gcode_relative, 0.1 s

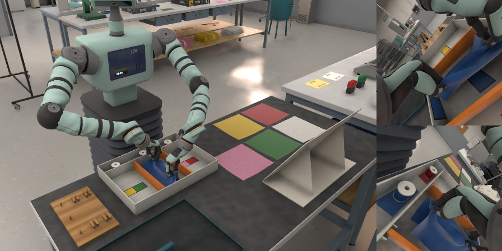R 360 -76 55, 0 2 -100, 1 100 2, 0, tips 13 38 103, 19 45 105, 4 40 103. L 492 -77 55, 0 -2 -100, 1 100 -2, 0, tips 12 -32 103, 17 -44 105, 3 -46 104. Base. Camera 1306 -686 856, -66 56 -50, 65 76 0

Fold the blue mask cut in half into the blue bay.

T1 G91 G1 X-0.3 Y2.2 Z-4.8
T2 G91 G1 X-0.6 Y2.5 Z-4.5
